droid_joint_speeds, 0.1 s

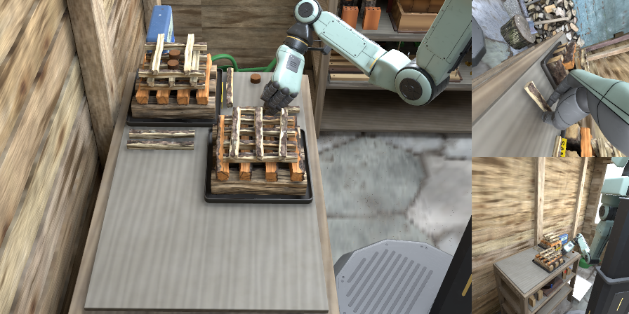R joints 8 6 96 48 -105 -131, 508 101 34, 41 29 -87, -58 81 0, 4, tips 20 38 148, 21 71 150, 8 52 83, -13 48 74. Torso joints 712. Base. Camera -137 1154 1015, 42 -59 -69, -81 -59 1

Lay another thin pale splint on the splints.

[-0.10, 0.00, 0.51, 0.11, -0.23, 0.50, 1.00, 0.000, 0.000, 0.000, 0.000, 0.000, 0.000, 0.000, 0.000, 0.000, 0.000, 0.000, 0.000, 0.000, 0.000, 0.000, 0.00]
